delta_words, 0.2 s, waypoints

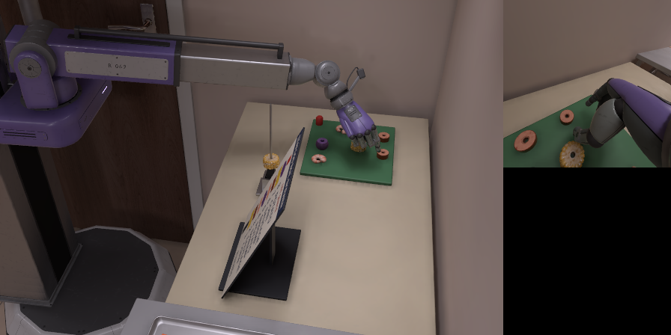R 307 958 1298, 39 91 14, 36 0 -93, 27, tips 15 16 122, 15 79 123, 6 36 87, -9 31 78, -18 32 70. Base. Camera 1030, -2 63 78, 100 3 0

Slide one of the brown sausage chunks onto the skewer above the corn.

R right 20 down 10 away 3 ccw 2 close 1t500500500i500500500m500501499r500500500l500501500 B500500500
